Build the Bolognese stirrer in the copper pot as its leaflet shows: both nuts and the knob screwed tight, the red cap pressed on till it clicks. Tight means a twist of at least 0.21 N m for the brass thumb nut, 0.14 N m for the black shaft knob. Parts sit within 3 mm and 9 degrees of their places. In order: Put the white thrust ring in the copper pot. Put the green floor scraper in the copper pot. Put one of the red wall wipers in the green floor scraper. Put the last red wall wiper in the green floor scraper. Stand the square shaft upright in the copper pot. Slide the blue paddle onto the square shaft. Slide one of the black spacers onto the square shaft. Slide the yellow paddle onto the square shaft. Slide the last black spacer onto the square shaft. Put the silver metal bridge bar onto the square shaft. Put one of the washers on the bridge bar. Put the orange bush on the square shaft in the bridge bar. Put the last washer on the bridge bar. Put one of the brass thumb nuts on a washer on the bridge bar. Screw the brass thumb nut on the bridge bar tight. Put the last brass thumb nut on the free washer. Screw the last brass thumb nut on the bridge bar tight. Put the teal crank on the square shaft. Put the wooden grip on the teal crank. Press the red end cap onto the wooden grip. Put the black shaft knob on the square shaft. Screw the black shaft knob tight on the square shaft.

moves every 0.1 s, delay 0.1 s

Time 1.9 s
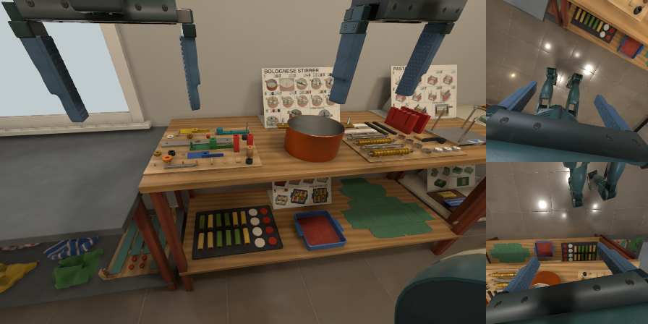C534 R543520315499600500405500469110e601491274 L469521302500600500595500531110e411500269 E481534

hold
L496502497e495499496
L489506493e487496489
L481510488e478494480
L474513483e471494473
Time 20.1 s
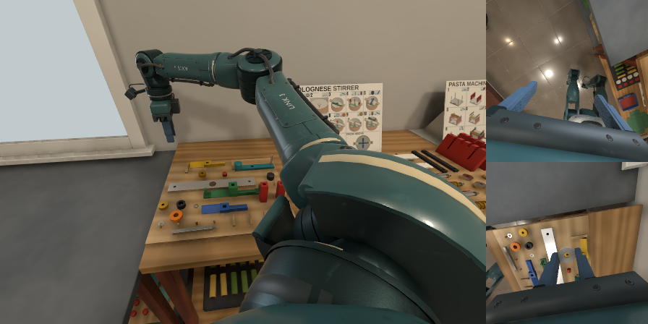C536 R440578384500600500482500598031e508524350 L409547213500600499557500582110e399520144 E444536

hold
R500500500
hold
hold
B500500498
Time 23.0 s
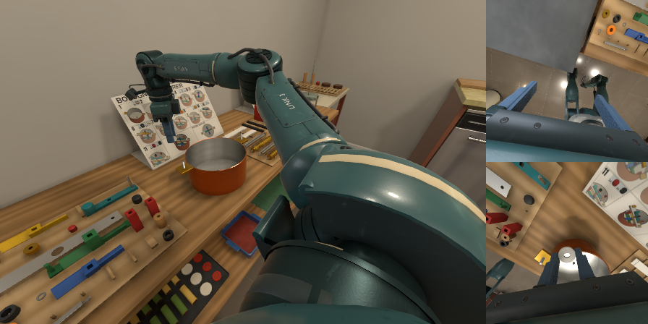C537 R440578384500600500482500598031e508523349 L409547213500600499557500582110e399519144 E444536

B500503445
B500503457
B500502472
B500501488
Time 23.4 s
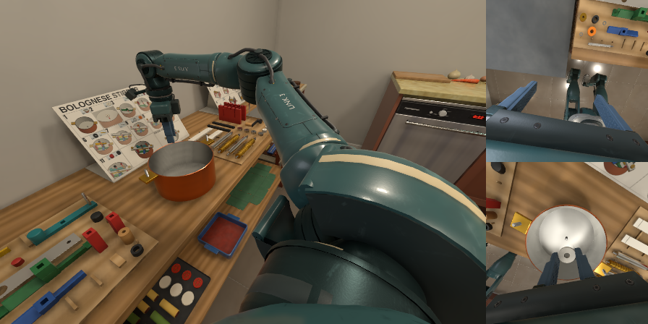C537 R440578384500600500482500598031e508523349 L409547213500600499557500582110e399519144 E444536

hold
hold
B500500499 E507500
E529500
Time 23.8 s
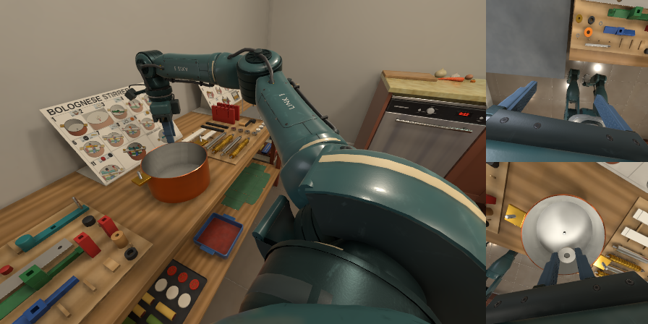C536 R440578384500600500482500598031e508523350 L409547213500600499557500582110e399519144 E444536

E562500
E591500
E605500
E597500
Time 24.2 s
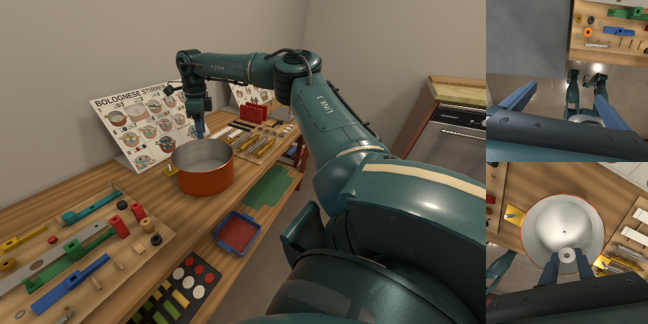C536 R472578392500600500502500600031e532523345 L408547230500600499572500570110e384519165 E456536

E569500
hold
hold
hold
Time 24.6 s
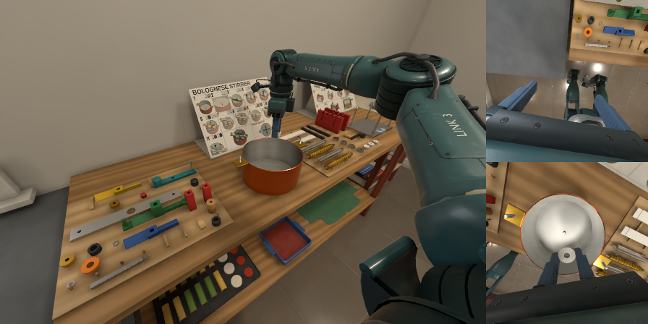C536 R529578391500600500535500594031e569523327 L414547260500600499591500542110e370519206 E475536

hold
hold
hold
R500506498500505500500
R500512497500512500500
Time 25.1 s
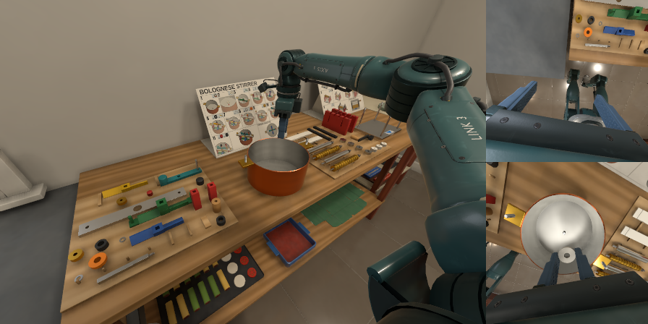C536 R532578391500600500537500593031e571523326 L415547262500600499592500540110e370519209 E476536

R500515496500521500500
R499515496500528500500
R499515496500531500500
R500514496500532500500
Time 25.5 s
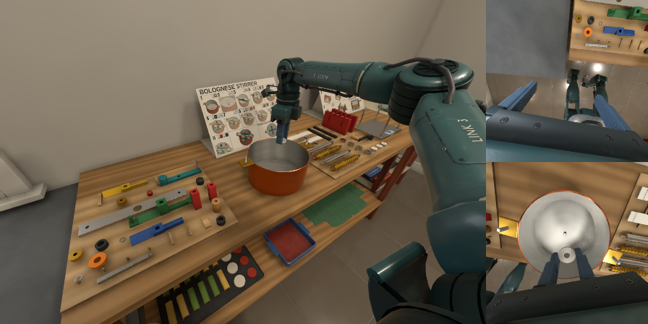C536 R532583389500600500561500579031e573525326 L415547262500600499592500540110e370519209 E476536

R500513497500529500500
R500512497500523500500
R499512498500515500500
R500511498500509500500
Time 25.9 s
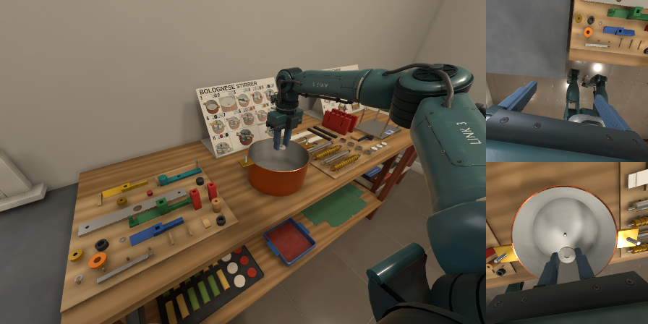C536 R532589388500600500588500548031e574526326 L415547262500600499592500540110e370519209 E476536

R500507499
hold
hold
hold
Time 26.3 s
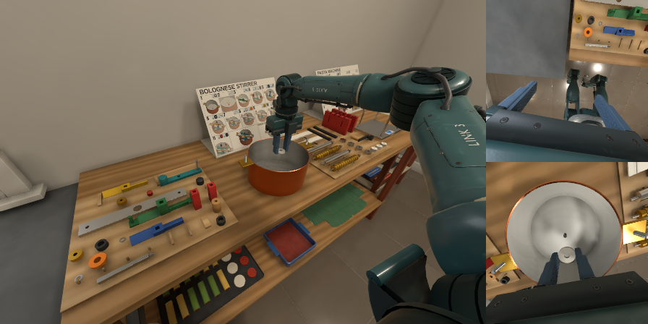C536 R532592387500600500591500541031e574527326 L415547262500600499592500540110e370519209 E476536

R499508501
R499517502
R498527502
R498532503e494509503
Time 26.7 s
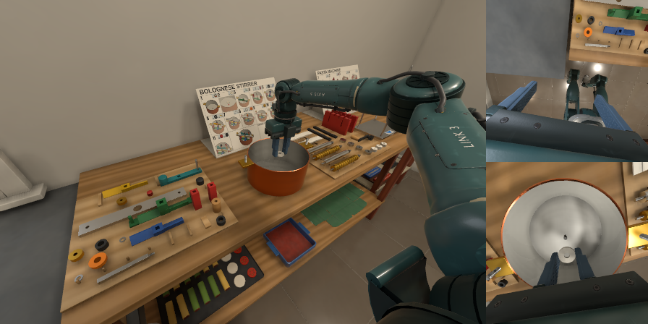C536 R531597388500600500591500541031e574529326 L415547262500600499592500540110e370519209 E476536

R498533503e493511504
R498529503
R498524502
R499517501
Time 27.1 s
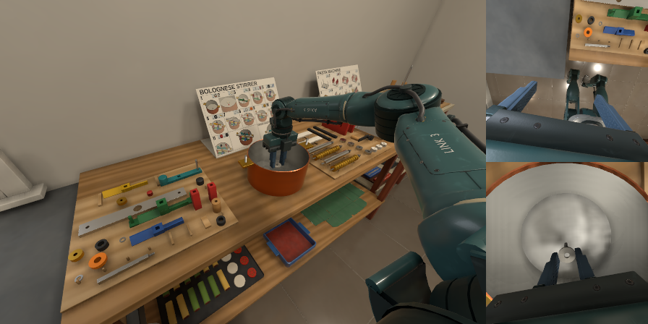C536 R530610389500600500591500541031e571534328 L415547262500600499592500540110e370519209 E476536

R499512500
R500510500
R500509501
R500508500
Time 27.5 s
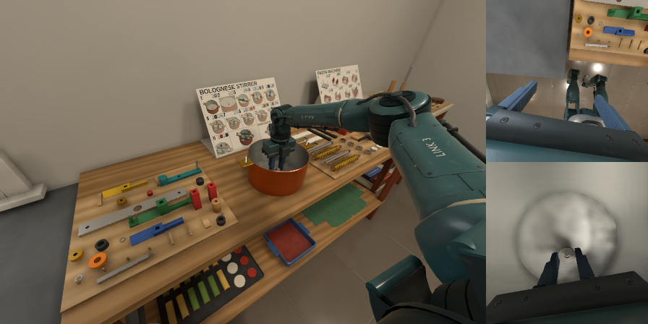C536 R530615389500600500591500541031e570537329 L415547262500600499592500540110e370519209 E476536

R500505500
hold
hold
hold
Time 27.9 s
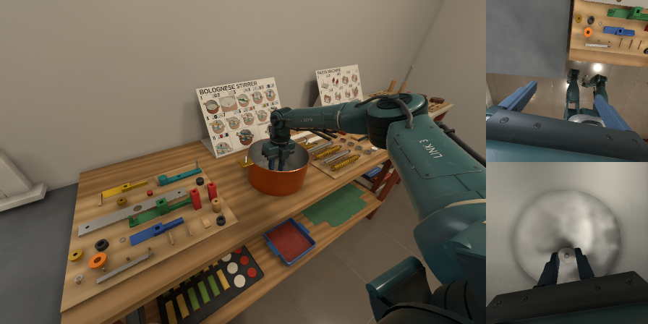C536 R530617389500600500591500541031e569538329 L415547262500600499592500540110e370519209 E476536

R500504501
R501508501
R501510501501500500500
R500508501
R501505501
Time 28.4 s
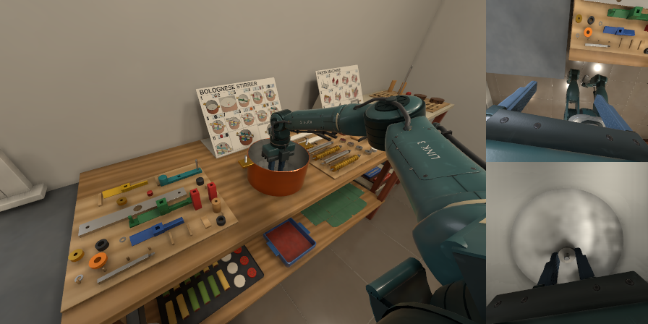C536 R530619389500600500591500541031e569539329 L415547262500600499592500540110e370519209 E476536

hold
hold
R501501501500500500515
R501501501500500500510
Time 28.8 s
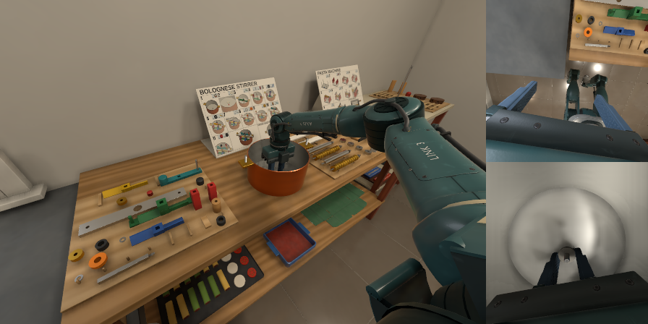C536 R530621389500600500591500541031e569540329 L415547262500600499592500540110e370519209 E476536

hold
R499500500
hold
hold
hold
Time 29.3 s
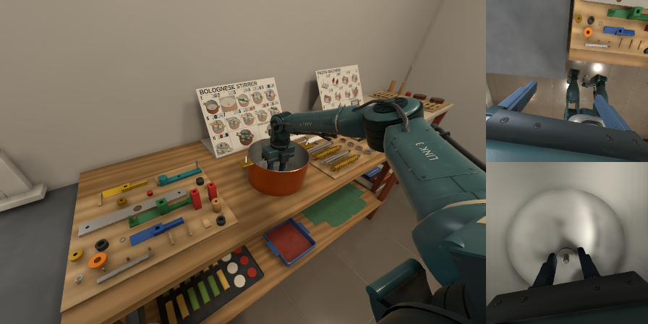C536 R530621389500600500591500541041e569540329 L415547262500600499592500540110e370519209 E476536

R500491500
R500480500
R500467499
R500459499
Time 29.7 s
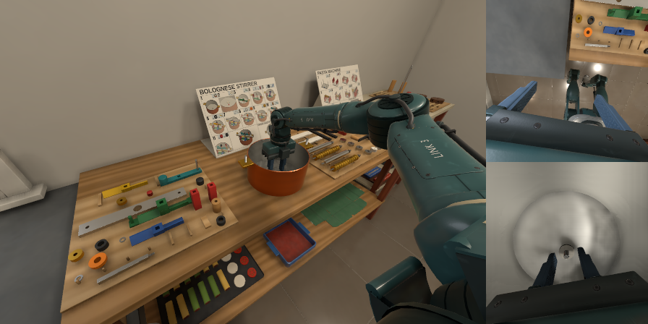C536 R530615389500600500591500541041e570538329 L415547262500600499592500540110e370519209 E476536

R500449500
R498444499
R486447492500494500500e496473496
R471457485500487500500e490475497
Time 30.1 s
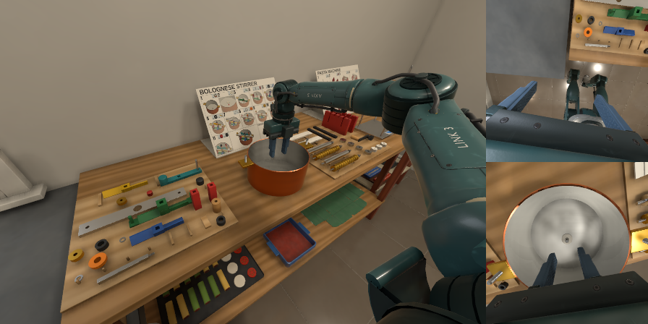C536 R529594389499600501591500542041e572529327 L415547262500600499592500540110e370519209 E476536

R456473479500480499500e483485501
R448487475499476499507e478492503
R444497473499472500500e474495504
R443501473500470500500
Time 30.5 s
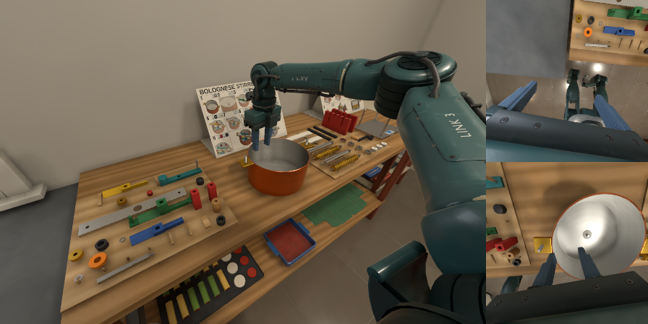C536 R510584379500600500574500567047e566522327 L415547262500600499592500540110e370519209 E476536

R443505473500468500500
R444508473499466500500
R444510473499465500500
R445511474500466501500
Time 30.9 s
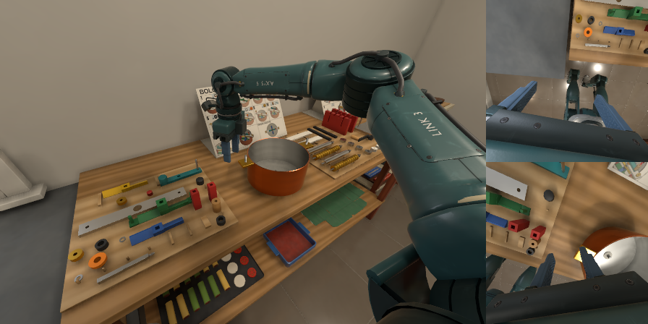C536 R487586368501600500534500594048e552522329 L415547262500600499592500540110e370519209 E476536

R445513474500466501500
R445514474500467500500e455508496
R446515474500469500500
R448516475500472500500
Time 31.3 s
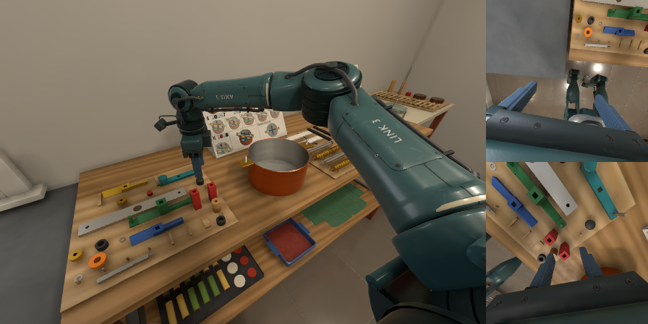C537 R463591357500600500486500599048e535526329 L415547262500600499592501540110e370519209 E476536

R453517478500477500500
R459517481500481501500
R467516484500486501500
R474515488500490500500
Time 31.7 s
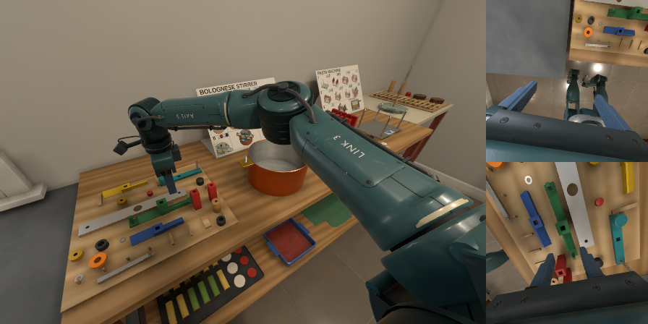C536 R444599348500600500455500589048e517532324 L415547262500600499592500540110e370519209 E476536

R482514492500494500500
R489512495
R496507498
hold
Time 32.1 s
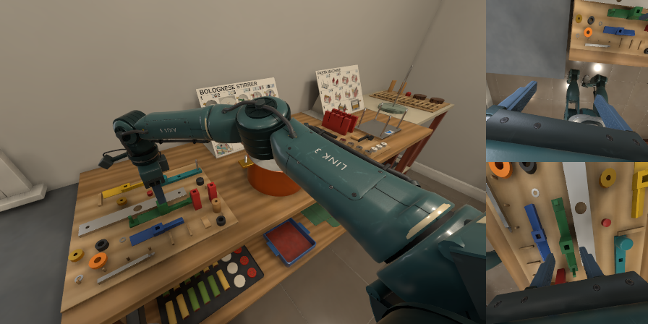C536 R437604344500600500448500586048e508537320 L415547262500600499592500540110e370519209 E476536

hold
R499508500501500500494
R498516500
R499522499500500500500
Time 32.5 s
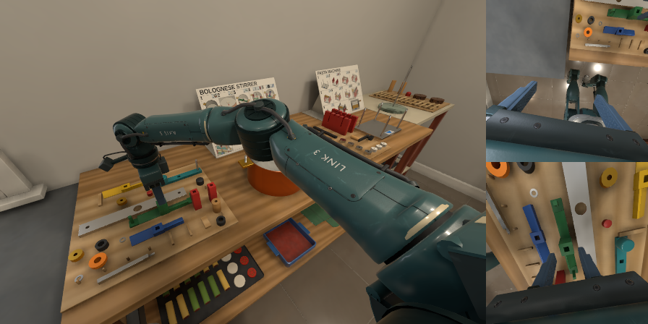C536 R437606344500600501448500586042e508538320 L415547262500600499592500540110e370519209 E476536

R500523500
R500519500
R499514500
R500507500
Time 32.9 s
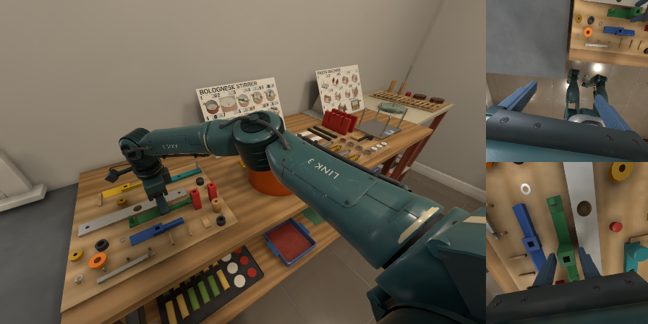C536 R437615344500600500449500586042e506543320 L415547262500600499592500540110e370519209 E476536

hold
hold
R500500500500500500475
hold
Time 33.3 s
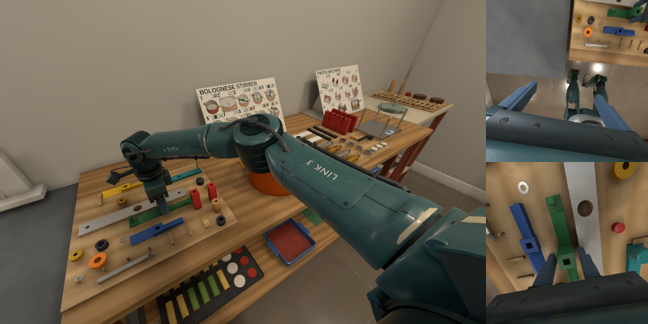C536 R437616344500600500449500586042e506544320 L415547262500600499592500540110e370519209 E476536

hold
hold
hold
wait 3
R500490500
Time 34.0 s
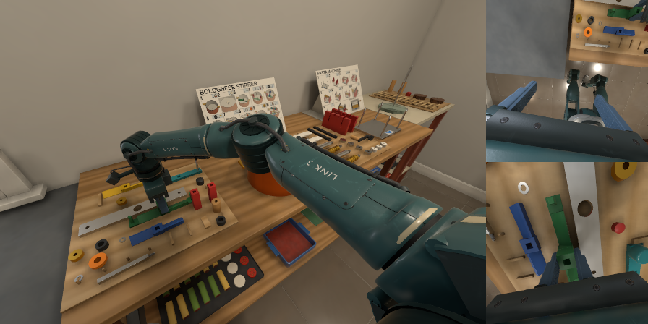C536 R437616344500600500449500586028e506544320 L415547262500600499592500540110e370519209 E476536

R500479500
R501466501
R504458502
R516452507500501500500
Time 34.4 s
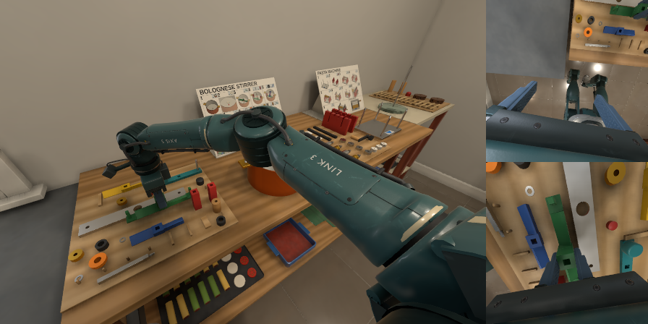C536 R437610344500600500448500586027e507540320 L415547262500600499592500540110e370519209 E476536

R529452513
R541458519499502500500e539471513
R548466523
R553473525
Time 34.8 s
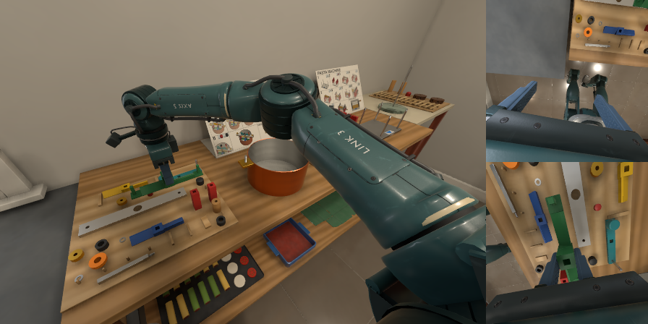C536 R448589349500600501450499586027e519527325 L415547262500600499592500540110e370519209 E476536

R554478526500501499500
R556483526500502499500
R556487527500503500500
R557490527
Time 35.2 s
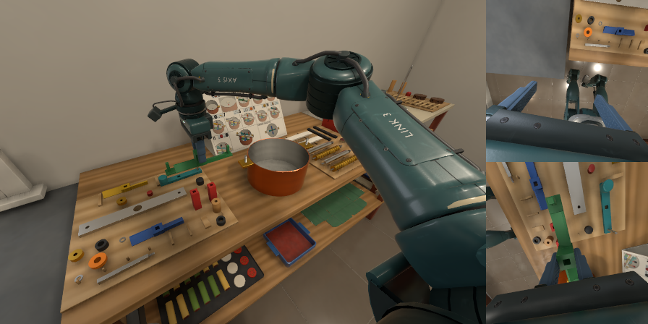C536 R471579360500600501451499587027e539522328 L415547262500600499592500540110e370519209 E476536

R557492528500502499500e539497499
R558494528500502499500e536498497
R557497527
R557501527500501500500
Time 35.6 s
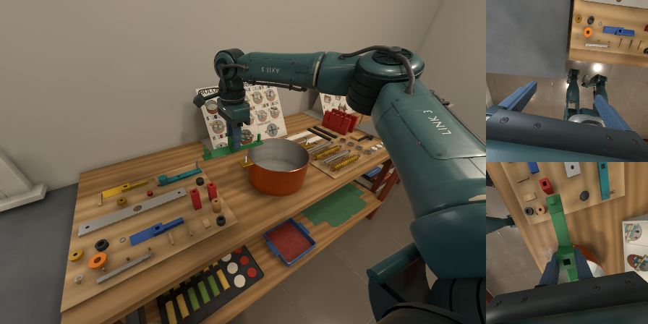C536 R495576372500600501454500589027e556521328 L415547262500600499592500540110e370519209 E476536

R556504527500502500500
R550508524
R544511521500501499500
R534515517
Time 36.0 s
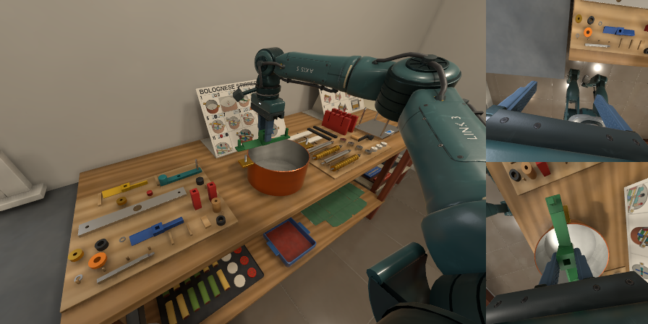C536 R518577383500600501456499590027e569524327 L415547262500600499592500540110e370519209 E476536

R526517513500501500500
R516516508
R508513504
R502508501
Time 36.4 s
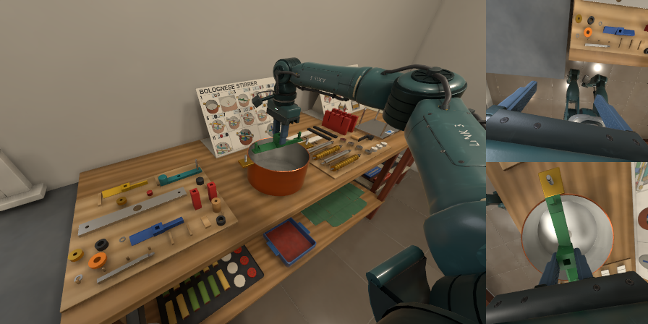C537 R530583389500600500457500590027e573528326 L415547262500600499592500540110e370519209 E476536

R500503500
hold
hold
R499508500
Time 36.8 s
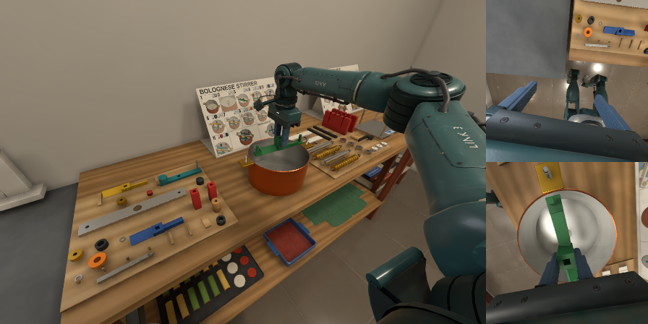C536 R531586389501600501457500590027e573529327 L415547262500600499592500540110e370519209 E476536

R499518500e499505502
R500529500e500509502
R500535501e499510502
R500536501e499513502
